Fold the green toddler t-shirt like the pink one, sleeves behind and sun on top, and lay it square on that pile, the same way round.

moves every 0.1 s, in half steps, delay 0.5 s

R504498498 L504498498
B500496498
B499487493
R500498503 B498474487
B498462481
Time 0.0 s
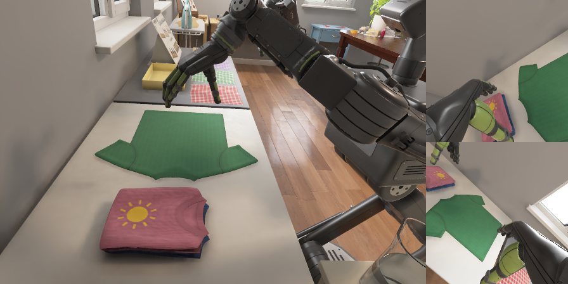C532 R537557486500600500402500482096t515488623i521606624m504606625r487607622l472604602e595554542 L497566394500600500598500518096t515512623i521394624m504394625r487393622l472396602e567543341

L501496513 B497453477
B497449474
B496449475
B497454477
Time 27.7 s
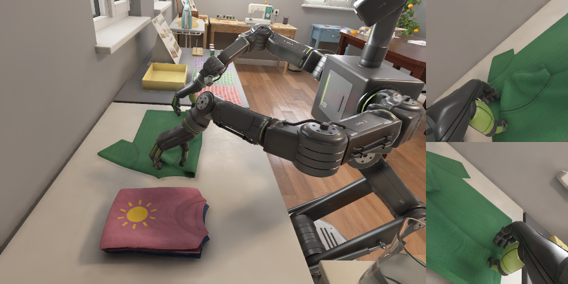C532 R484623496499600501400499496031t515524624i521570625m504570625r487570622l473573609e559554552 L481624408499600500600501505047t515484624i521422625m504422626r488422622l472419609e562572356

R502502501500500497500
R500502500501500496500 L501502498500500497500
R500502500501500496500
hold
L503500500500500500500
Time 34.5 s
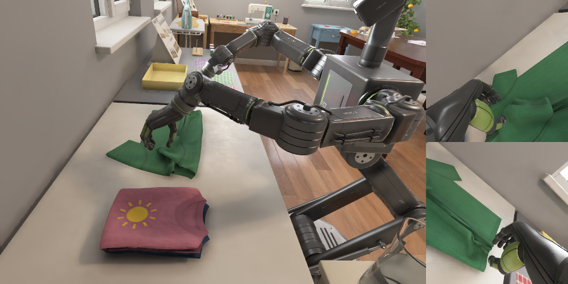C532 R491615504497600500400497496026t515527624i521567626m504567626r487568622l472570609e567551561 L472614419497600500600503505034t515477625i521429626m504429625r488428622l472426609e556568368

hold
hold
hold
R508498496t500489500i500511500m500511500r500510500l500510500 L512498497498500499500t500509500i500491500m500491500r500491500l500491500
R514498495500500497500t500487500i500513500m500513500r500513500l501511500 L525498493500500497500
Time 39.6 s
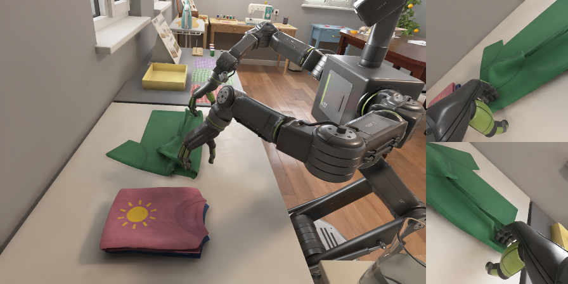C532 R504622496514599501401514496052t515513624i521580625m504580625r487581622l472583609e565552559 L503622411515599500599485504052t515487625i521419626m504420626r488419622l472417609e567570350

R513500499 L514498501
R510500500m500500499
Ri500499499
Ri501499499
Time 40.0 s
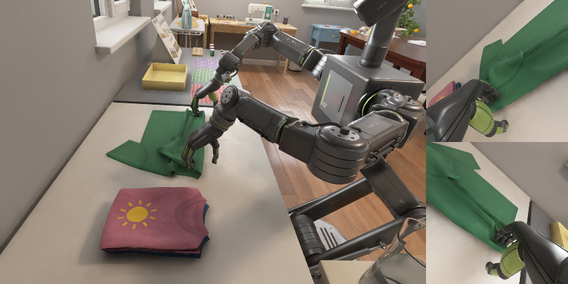C532 R507622496514599501401514496052t515513624i521581626m504581626r487581622l472583609e566552560 L506622411515599500599485505052t515487625i521419626m503420626r488419622l472417609e568570349

Li500501499
Rm499500500 L503500500
R506498499 L507500500
R512498501m499500501 L513498499
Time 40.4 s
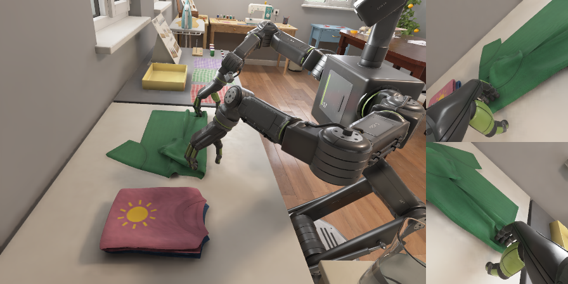C532 R509622497514599501401514496052t515513624i520580626m504580625r487581622l472583609e567552561 L508622411515599500599485504052t515487625i521419626m504420625r488419622l472417609e568570348

R514498501m500500501 L516498499
R514498501i500500501 L516498499m499500501
R513498499 L514500501i499501501
R513500499 L514500501
R514500501 L514500501
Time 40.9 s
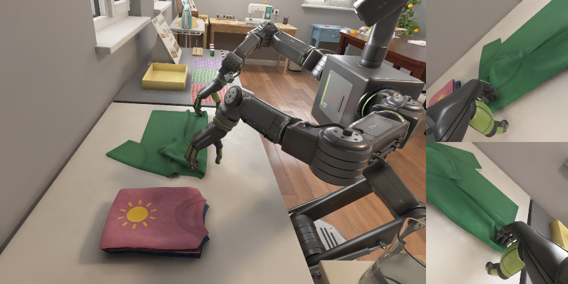C532 R509622497514599501401514496051t515513624i521580625m504580625r487581622l472583609e567552561 L508622411515599500599485504052t515487625i521420625m504420625r488419622l472417609e569570348

R514498501 L516500502
R514498501 L516498502
R513500499m501500500 L514498501i501500500m501500500
hold
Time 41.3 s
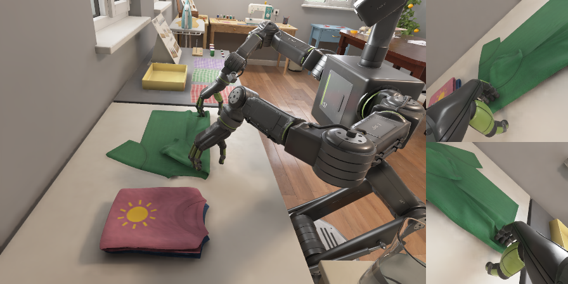C532 R512622497514599501401514496052t515513624i521580626m504580626r487581622l472583609e568552562 L511622411515599500599485504052t515487625i521420625m504420626r488419622l472417609e570570347

R504500501i500500499 L506500499
hold
hold
L500486500t500495500i500506500m500505500r500505500l500505500
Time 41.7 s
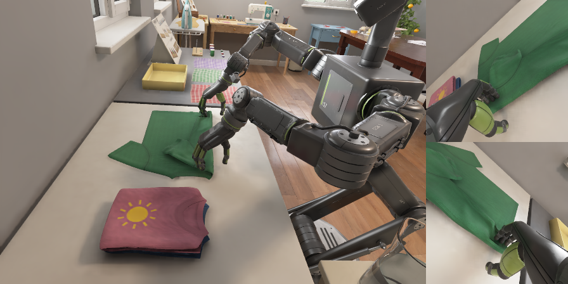C532 R514622497514599500401514496052t515513624i521580626m504581626r487581622l472583609e569552563 L514622411515599500599485505052t515487625i520420626m503420626r488419622l472417609e571570346

L497474500500500503500
Rm499500499 L493470503t500495500m500505500r500505500l500505500
L489470502501500506500t500496499i500503499m500502499r500507500l500506500
Ri500499501 L481476506501500506500t500491498i500505499m500503499r500507500l500506500
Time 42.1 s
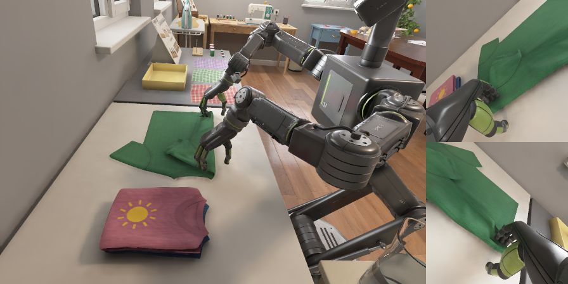C532 R515622497514599501401514496052t515513624i521580625m505581625r487581622l472583609e569552563 L515622411515599500599485505052t515487625i521420626m504420626r488419622l472417609e571570345

L473484507501500506500t499500500i499500500m500501500r500499500l501499500
Rm500500501 L459488512500500507500t500502501i500498501
L449488515500500507500i500498500l500497500
L443490518500500507500
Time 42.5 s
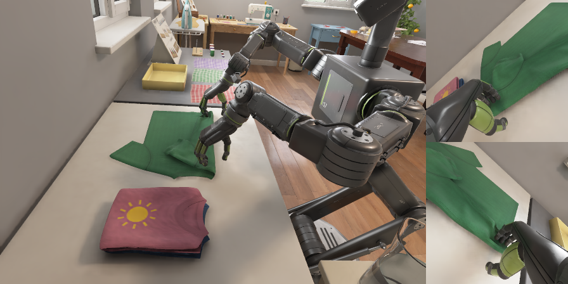C532 R515622497514599501401514496052t515513624i521580625m504580625r487581622l472583609e569552563 L513617412512599500599487504040t515481624i521426625m504425625r488426622l472424609e571568346

L440492518499500509500
L440496518499500509500
L440500518501500508500
L440504518501500508500
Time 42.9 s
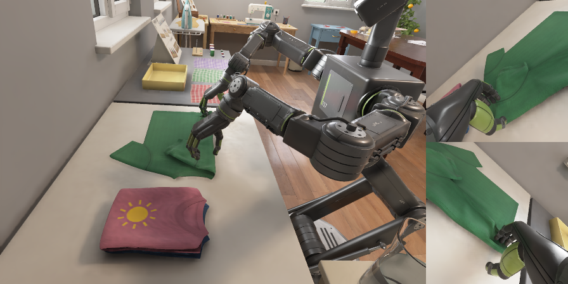C532 R515622497514599501401514496052t515513624i521580626m504580625r487581622l472583609e569552563 L504615414508600501600492504039t515480625i521426626m504426625r488425622l473424609e567567350

Ri499500499 L440506518499500509500
L448510517500500507500
L459514512501500506500
Rm501500500 L474518506
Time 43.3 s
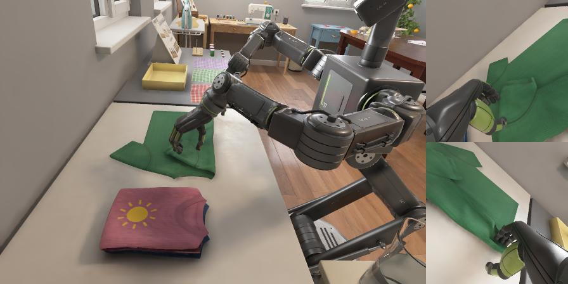C532 R515622497514599501401514496052t515513624i521580626m504580625r487581622l472583609e569552563 L491614418503600500600497504039t515480625i521426625m504426625r488425622l472424609e561567358

L486522502
Ri501500500 L494528501
L499528502
Ri501500501 L500518500
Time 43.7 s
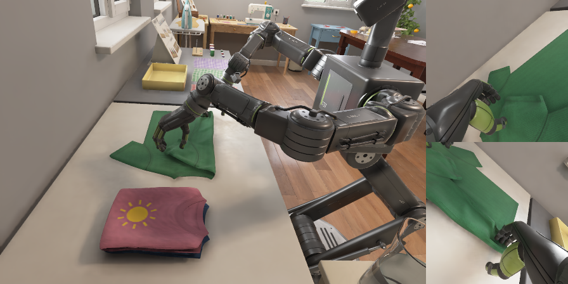C532 R515622497514599501401514496052t515513624i520580625m504580625r487581622l472583609e569552563 L479617421499600500600501504039t515480625i521426625m504426625r488425622l472424609e557569366

Rm499500500
hold
hold
Ri500501500 L504498501t500494500i500504500m500505500r500506500l500505500
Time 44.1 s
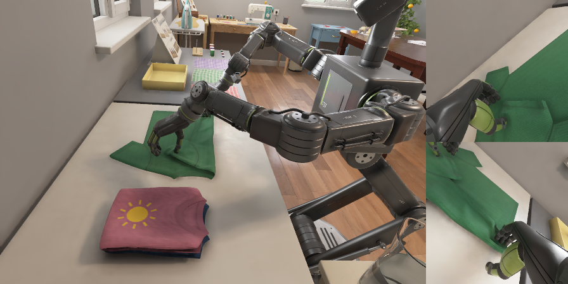C532 R515622497514599501401514496052t515513624i521580625m505580625r487581622l472583609e569552563 L477622422498600500600502504039t515480625i521426625m504426625r488425622l472424609e556572367

L507496500
L508496499t500494500i500504500m500505500r500506499l500505500
Lt500494500i500504500m500505500r500506499l500505500
L506498499t500495500i500504500m500505500r500505500l500505500
L508498499t500495500i500504500m500505500r500504500l501505500
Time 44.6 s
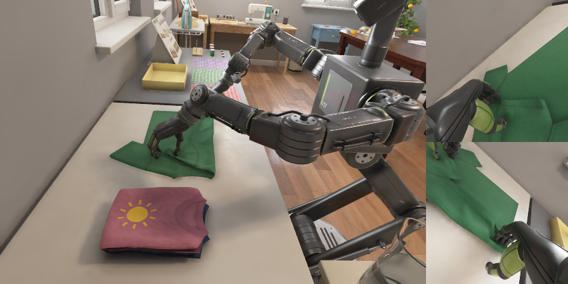C532 R515622497514599501401514496052t515513624i521580626m504580625r487581622l472583609e569552564 L476623422498600500600502504039t515480625i521426625m504427625r488425622l472424609e556573367

L508498499t500495500i500504501m500505500r500504500l501506500
L508498499t500495500i500504500m500505500r500505500l500505500
L507498500t500494500i500505500m500505500r500505500l500505500
Ri500501499 L506498499t500494500i500506500m499505500r500505500l500505500
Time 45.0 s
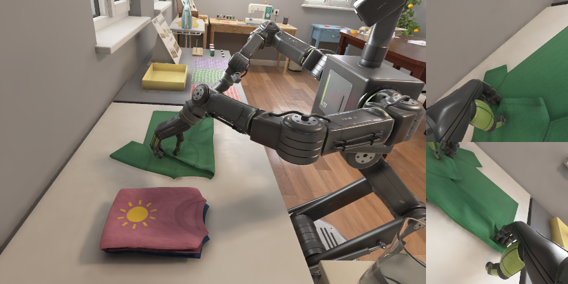C532 R515622497514599500401514496052t515513624i521580626m504580625r487581622l472583609e569552563 L478623422498600500600502504024t515472625i521432625m504434625r488434621l472431609e556573367

L506498499t500494500i500505500m499505500r500505500l500505500
L508498499t500494500i500506500m500505500r500505500l500505500
L507498500t500493500i500506500m500506500r500505500l500506500
L507498500t500493500i500506500m500506500r500505500l500506500
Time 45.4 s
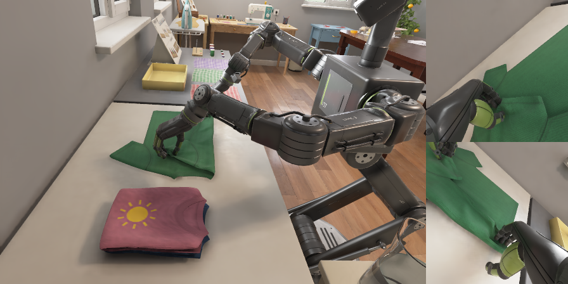C532 R515622497514599501401514496052t515513624i521580626m504580625r487581622l472583609e569552563 L479623422498600500600502504013t515466625i521437626m505440625r488440622l472438609e557573366

Ri500500501 Lt500494499i500507499m500506500r500505500l500506500
Li500509498r500505500
Rm501501501 Lt501482494i499510496m501505497
Lt502471489i498516494m501507495
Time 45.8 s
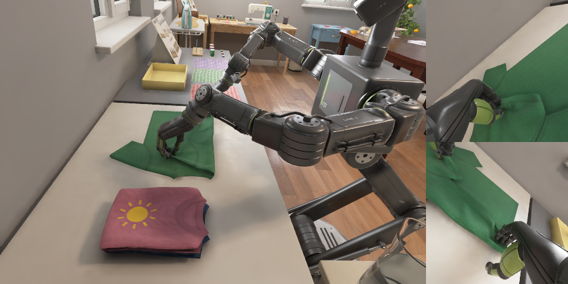C532 R515622497514599501401514496052t515513624i521581625m504580625r487581622l472583609e569552563 L480623422498600500600502505000t515460625i521444626m504446626r488446622l472444609e557573365

Lt503461482i498519491m501509494
hold
Lt504462483i499520491
Rm500501500
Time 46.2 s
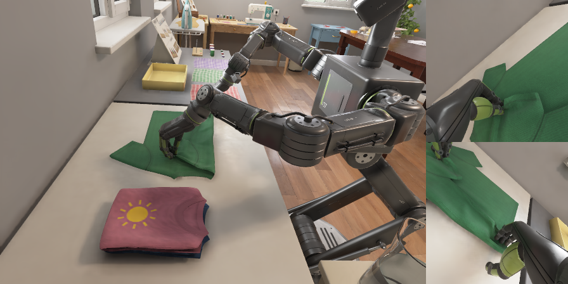C532 R515622497514599501401514496052t515513624i521580625m504580625r487581622l472583609e569552563 L481623422498600500600502504000t516460626i522447627m504451627r488452622l472451610e557572365

hold
Rm499500499
hold
L503494500
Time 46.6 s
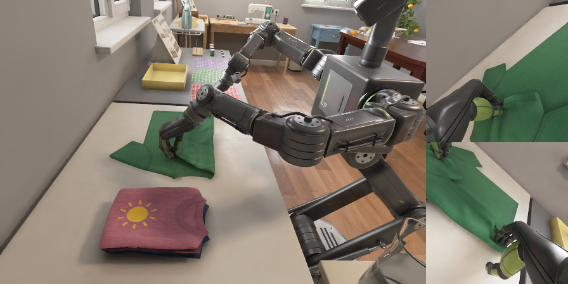C532 R515622497514599501401514496052t515513624i521580626m505580626r487581622l472583609e569552563 L481623422498600500600502504000t515458626i519445627m503450626r488453622l472451609e557573365

L506484499
L508470499498500499500
L513462499500500497500
L519460501
Ri501501500m500501501 L524458500
L530456502
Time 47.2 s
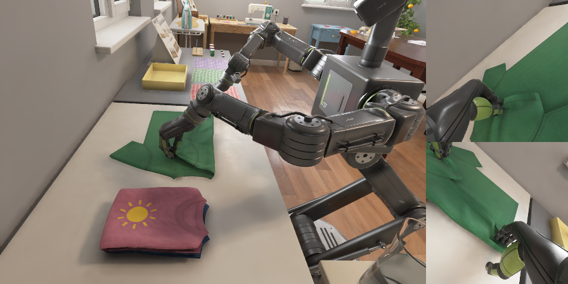C532 R515622497514599501401514496052t515513624i521580626m504580625r487581622l472583609e569552563 L481622422498600500600502504000t515457626i520444627m503450626r488453622l472451609e557572365

Rm501500501 L538454503
L545456503
L550458502
L554462504
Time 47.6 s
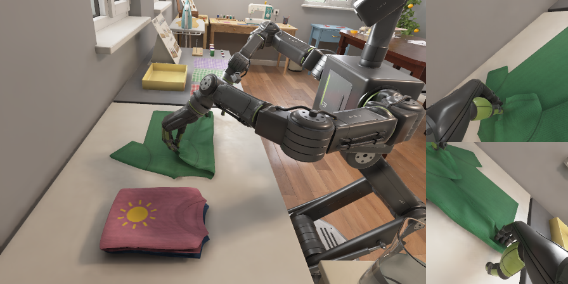C532 R515622497514599500401514496052t515513624i521580626m504581625r487581622l472583609e569552563 L484614422499600500600501504000t515457626i520444627m503450626r488453622l472451609e558568363

Ri500501500 L556464504
L559470503500500497500
Ri499501500m500500499 L562478503
Rm499500499 L561488505
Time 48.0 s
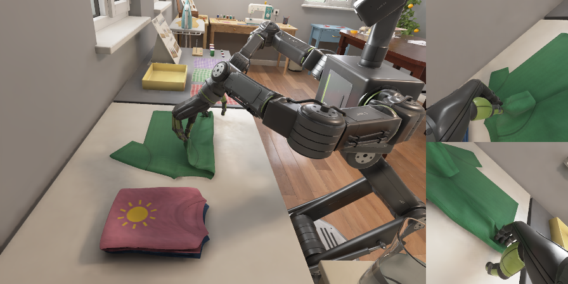C532 R515622497514599501401514496052t515513624i522580625m504580626r487581622l472583609e569552564 L493605423499600500600501504000t515457626i520444627m503450626r488453622l472451609e561563360

L559492503
L556494501
L552498503
L546500501
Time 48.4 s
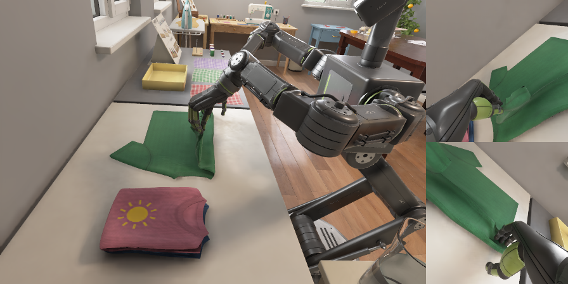C532 R515622497514599501401514496052t515513624i521581625m504580625r487581622l472583609e569552563 L506599424499600500600501505000t515457626i520444627m503450626r488453622l472451609e563560356

Ri500500499m500500501 L539508501
L532514501
L519512501
Rm501500500
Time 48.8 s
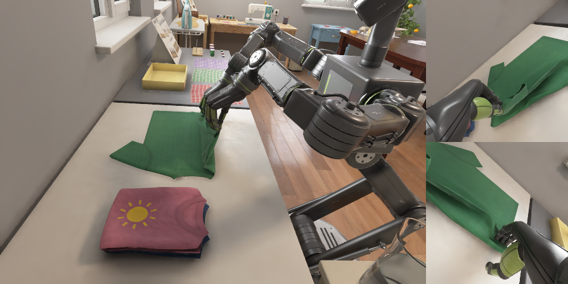C532 R515622497514599501401514496052t515513624i521581625m504580625r487581622l472583609e569552563 L517598425499600500600501504000t515457626i520444627m503450626r488453622l472451609e566559353

Ri501500501 L503498500
Ri500500501
Ri500500501
hold
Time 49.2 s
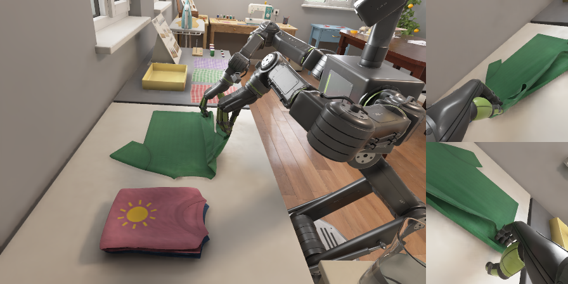C532 R515622497514599501401514496052t515513624i521580624m504580625r487581622l472583609e569552563 L524601425500600500600500504000t515457626i520444627m503450626r488453622l472451609e567559352

hold
hold
hold
Rm499501500
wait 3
L513496502
L525494506
L534492507
Rm501500500 L537494507
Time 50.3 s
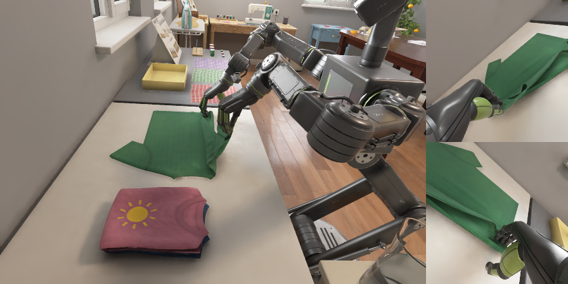C532 R515622497514599501401514496052t515513624i521580626m504581625r487581622l472583609e569552563 L524600425500600500600500504000t515457626i520444627m503450626r488453622l472451609e567559352

Ri500500499 L539496508
L540498509e499486504
L543500509
L543504509499500502500
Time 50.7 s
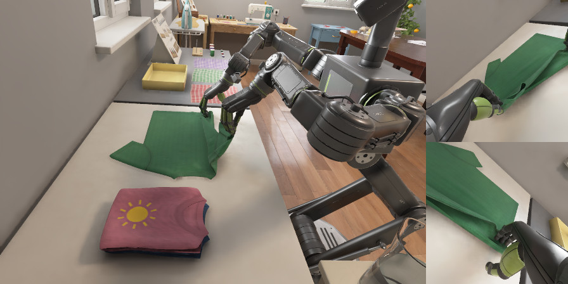C532 R515622497514599501401514496052t515513624i521580626m504581625r487581622l472583609e569552563 L528600426500600500600500504000t515457626i520444627m503450626r488453622l472451609e567558352

L539508508499500504500
Ri500500501 L533514506
Rm499500501 L526520504
L520524502
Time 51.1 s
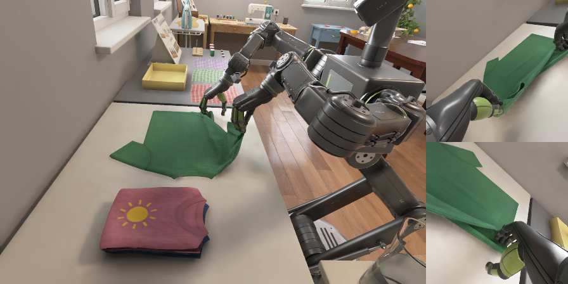C532 R515622497514599501401514496052t515513624i521580625m504580625r487581622l472583609e569551563 L536600428500600500600500505000t515457626i520444627m503450626r488453622l472451609e567556353

L515528503
L510528503
L504516501
Rm500500499
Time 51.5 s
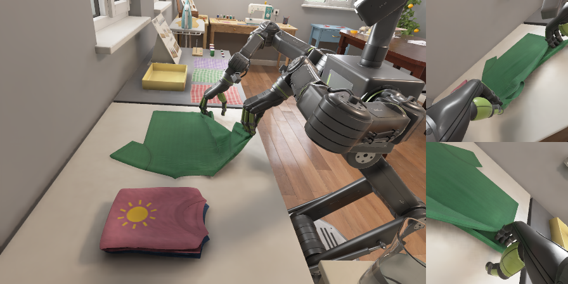C532 R515622497514599501401514496052t515513624i521580625m504580625r487581622l472583609e569552563 L543603430497600500600503505000t515457626i520444627m503450626r488453622l472451609e565557355

L503498500
hold
Ri501501500
hold
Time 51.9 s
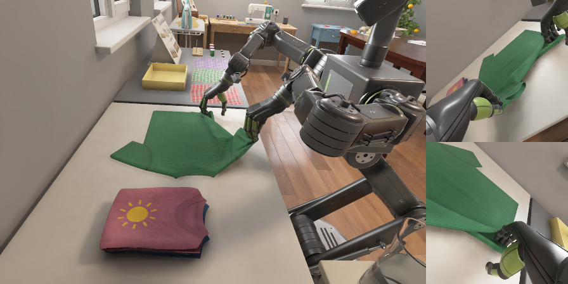C532 R515622497514599501401514496051t515513624i521580626m504580626r487581622l472583609e569551563 L545608430498600500600502505000t515457626i520444627m503450626r488453622l472451609e564560355

hold
L494492495
Rm501501501 L483484493
L476478492501500498500
L473478493
Ri499500499 L467476491501500498500
L460474491
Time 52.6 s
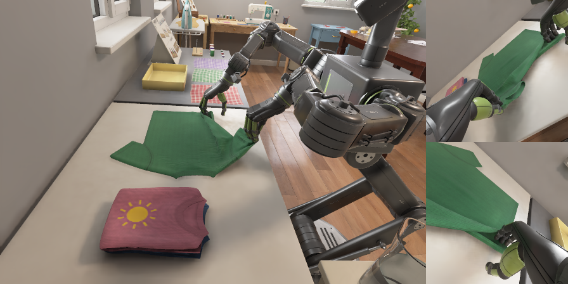C532 R515622497514599500401514496052t515513624i522580626m504580625r487581622l472583609e569552563 L544608430498600500600502504000t515457626i520444627m503450626r488453622l472451609e564559355

L455474490
Rm499500500 L451476489
Ri500500501 L448480490500500500500
L444488492500500497500
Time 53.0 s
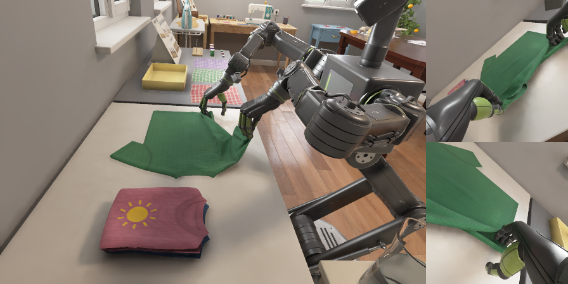C532 R515622497514599501401514496052t515513624i521580625m505581626r487581622l472583609e569552563 L538603429499600500600501505000t515457626i520444627m503450626r488453622l472451609e566558353

L444494492501500496500
L446500493501500496500
L446506493499500494500
L446514496500500493500
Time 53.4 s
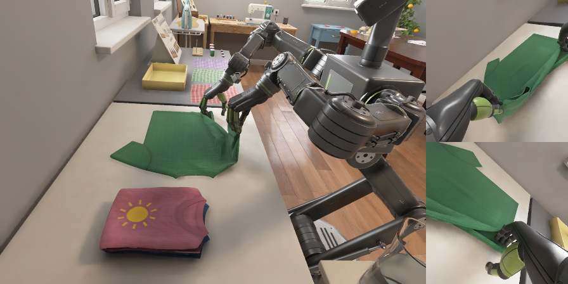C532 R515622497514599501401514496052t515513624i521580625m504580625r487581622l472583609e569552563 L527599426500600500600500504000t515457626i520444627m503450626r488453622l472451609e567557352

L449522495502500494500
L452526495501500496500
Ri501501500 L456528493499500494500
Rm501501500 L459530495500500493500
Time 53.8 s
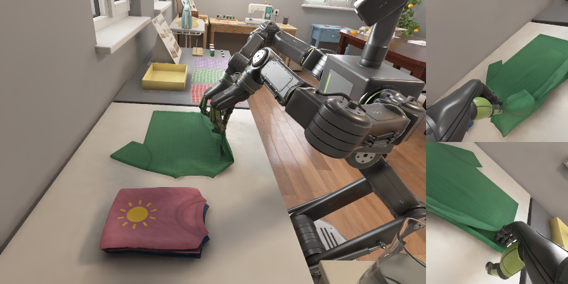C532 R515622497514599501401514496052t515513624i521580626m504580625r487581622l472583609e569551563 L515599425504600500600496504000t515457626i520444627m503450626r488453622l472451609e565559354

L462530497502500494500
L468532497501500496500
L472530497501500496500
Ri500501500 L475530497499500494500
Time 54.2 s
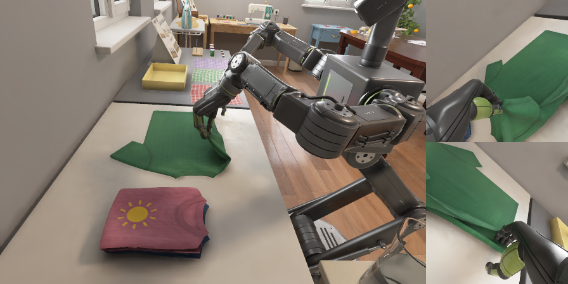C532 R515622497514599501401514496052t515513624i521580626m504580625r487581622l472583609e569551563 L505605424509600500599491504000t515457626i520444627m503450626r488453622l472451609e562562358

L480528498499500494500
Rm499500500 L484526498501500496500
L488524499
L490522500500500497500
